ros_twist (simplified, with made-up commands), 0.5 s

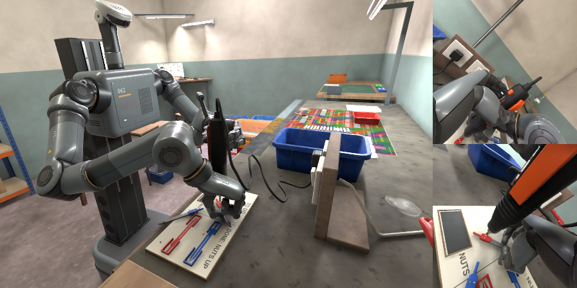R 638 -277 13, -1 -1 -100, 84 54 -2, 0, tips 18 34 108, 24 53 110, 6 45 63, -13 39 58. L 603 -230 190, 14 -99 -3, -99 -14 -1, 37, tips 17 -20 124, 26 -73 125, 6 -73 124, -13 -38 59. Base. Camera 816 -664 370, -42 83 -37, 90 43 -5

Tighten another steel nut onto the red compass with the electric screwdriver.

right_twist: {linear: {x: 0.000, y: 0.000, z: 0.000}, angular: {x: 0.00, y: 0.00, z: 0.00}}
right_gripper: {position: 0.001}
right_thumb: {thumb_x: 0.000, thumb_y: 0.000, thumb_z: 0.000}
right_index: {index_x: 0.000, index_y: 0.000, index_z: 0.000}
right_middle: {middle_x: 0.000, middle_y: 0.000, middle_z: 0.000}
right_ring: {ring_x: 0.000, ring_y: 0.000, ring_z: 0.000}
left_twist: {linear: {x: -0.001, y: 0.000, z: -0.001}, angular: {x: 0.00, y: 0.00, z: 0.00}}
left_gripper: {position: 0.022}
left_thumb: {thumb_x: 0.000, thumb_y: 0.000, thumb_z: 0.000}
left_index: {index_x: 0.000, index_y: 0.000, index_z: 0.000}
left_middle: {middle_x: 0.000, middle_y: 0.000, middle_z: 0.000}
left_ring: {ring_x: 0.000, ring_y: 0.000, ring_z: 0.000}
cmd_vel: {linear: {x: 0.000, y: 0.000}, angular: {z: 0.000}}
